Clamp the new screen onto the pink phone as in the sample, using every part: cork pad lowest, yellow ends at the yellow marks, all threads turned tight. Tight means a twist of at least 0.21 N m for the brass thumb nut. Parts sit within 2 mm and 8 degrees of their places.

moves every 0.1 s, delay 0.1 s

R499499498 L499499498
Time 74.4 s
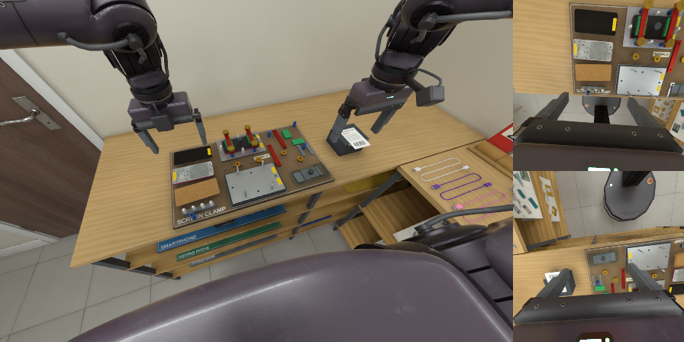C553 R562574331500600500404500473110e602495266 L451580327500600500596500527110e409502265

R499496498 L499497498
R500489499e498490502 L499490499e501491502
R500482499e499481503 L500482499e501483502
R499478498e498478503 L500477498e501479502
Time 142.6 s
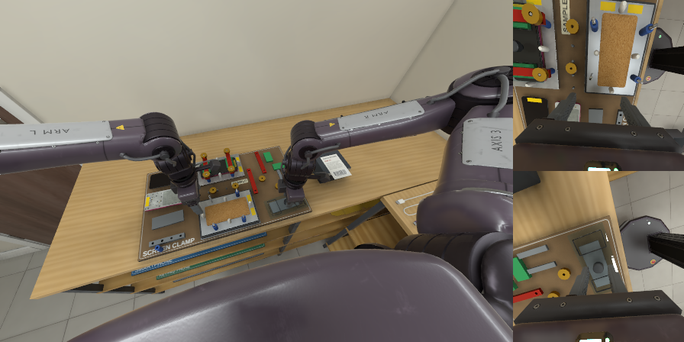C553 R529643319500600500507500400034e594540311 L444633316501600500527500404086e394532271

L432523515
L434525514500501501500
L443522511
L455517509501501500500
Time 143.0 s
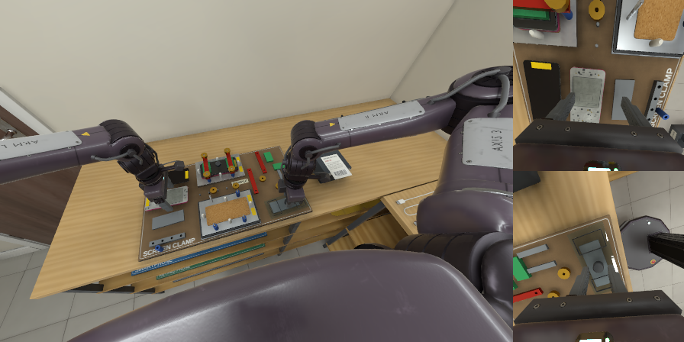C553 R529643319500600500507500400034e594540311 L416643322500600499525499403086e387537264

L472510506501501500500
L486504502e498508499
Le499506500
hold
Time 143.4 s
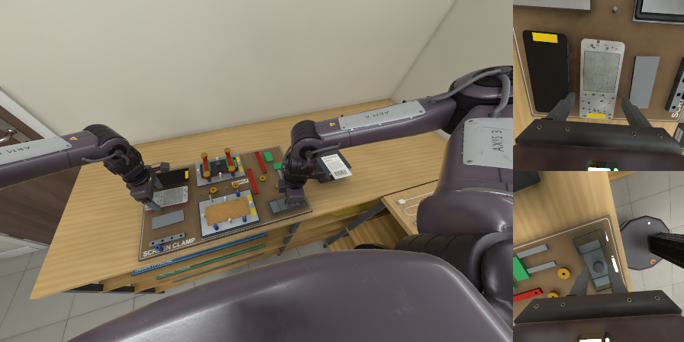C553 R529642319500600500507500400034e594539311 L407646324501600500524500403086e385540263

hold
hold
L500500499
hold
L501499499
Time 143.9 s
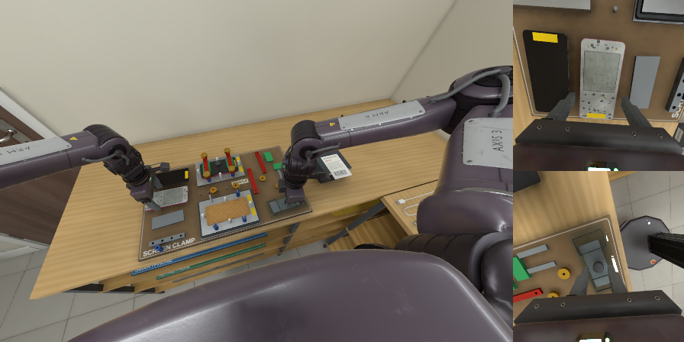C553 R529642319500600500507500400034e594540311 L407646324500600500524500403086e385540263

L501500500
L501505500
L501510499
L501510498
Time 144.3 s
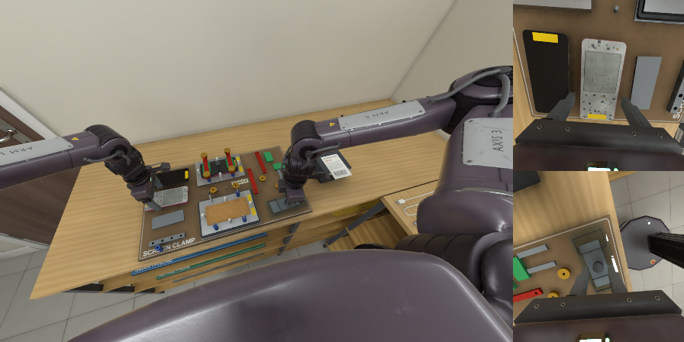C553 R529642319500600500507500400034e594540311 L407648325500600500524500403086e385542264

L500506499
hold
hold
L501499499500500500479
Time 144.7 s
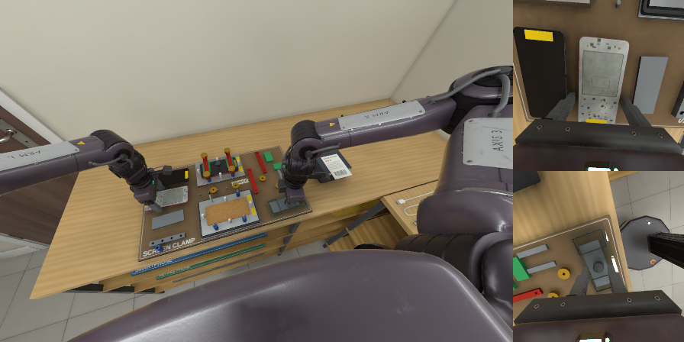C553 R529642319500600500507500400034e594539311 L408650324500600500524500403086e386542264

hold
hold
L500500499
hold
hold
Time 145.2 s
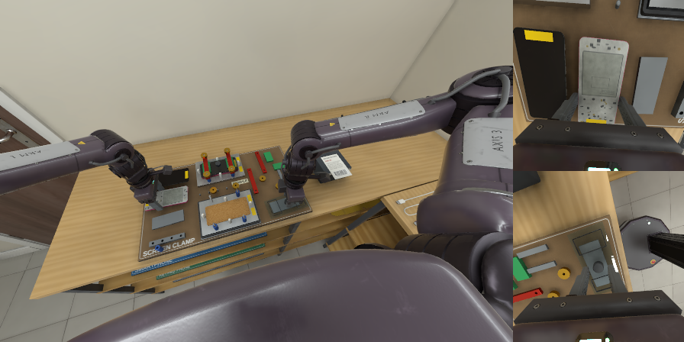C553 R529642319500600500507500400034e594540311 L408650325500600500524500403074e386543264

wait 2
L500498499
L500496499500501500500
L503489499500503500500
L507481498500507500500
L515474496501518500500
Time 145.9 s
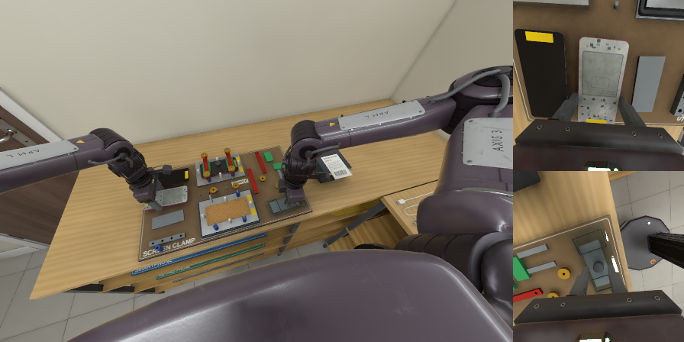C553 R529642319500600500507500400034e594539311 L409647324500600500521500402074e386540263

L525470495500530500500
L534471494500541500500
L540475493500549500500e514478510
L542482493500552500500e518480514
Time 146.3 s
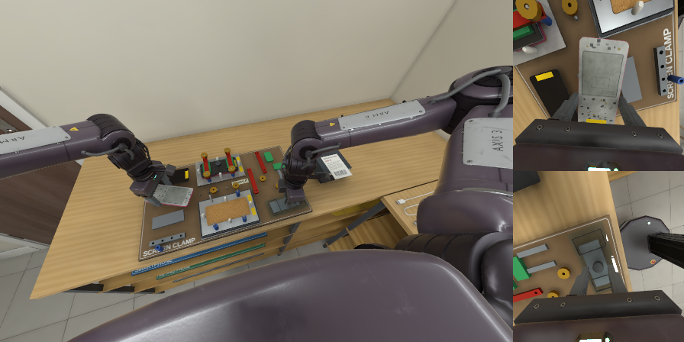C553 R529642319500600500507500400034e594539311 L421636322500600500469500405074e389531265

L543489493500553500500e520484516
L543496492500553500500e522487517
L543498492500553500500e525489518
L543499492500554500500e526490518
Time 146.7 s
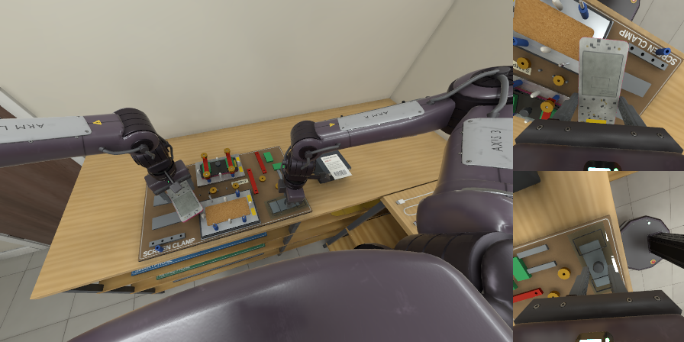C553 R529643319500600500507500400034e594540311 L442632319499600500405499468074e398525272

L543499493500554499500e528489517
L543499493500553499500
L542499492500553500500
L542499492500553500500
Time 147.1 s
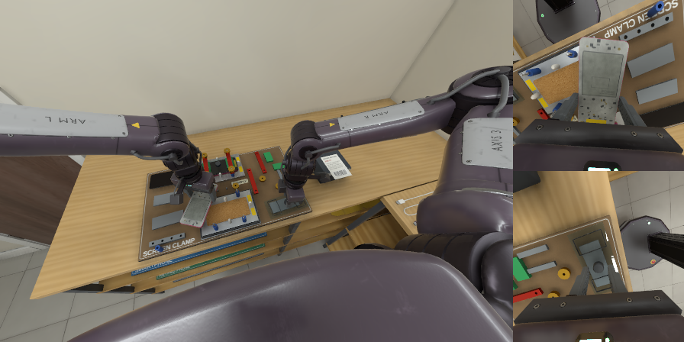C553 R529643319500600500507500400034e594540311 L459632317500600500408499539074e411520279

L540499493500551500500
L535500494500544500500e534492510
L527504494499535500500e529495508
L516513496499522500500
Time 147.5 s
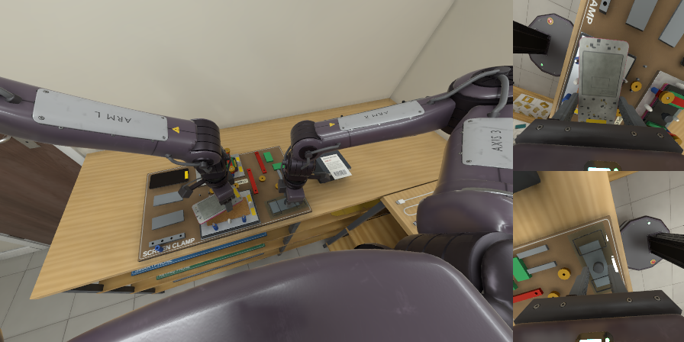C553 R529643319500600500507500400034e594540311 L475633314499600500457499591074e426517283

L507521497500511499500
L502520498
L499513499
L499505499
